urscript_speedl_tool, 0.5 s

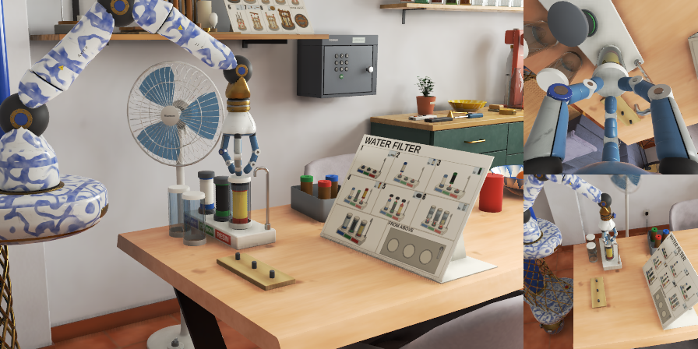R -59 326 1656, 0 100 -1, 84 -1 -54, 24, tips 0 -20 147, 17 10 147, -17 10 147. Base. Camera 519, 0 20 98, 100 0 0

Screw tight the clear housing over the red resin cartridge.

speedl(in_tool([0.001, 0.000, 0.000, 0.00, 0.00, -2.21]), a=5)
rq_move(212)
set_thumb([0.000, 0.000, 0.000])
set_index([0.000, 0.000, 0.000])
set_middle([0.000, 0.000, 0.000])
set_base([0.000, 0.000, 0.000])
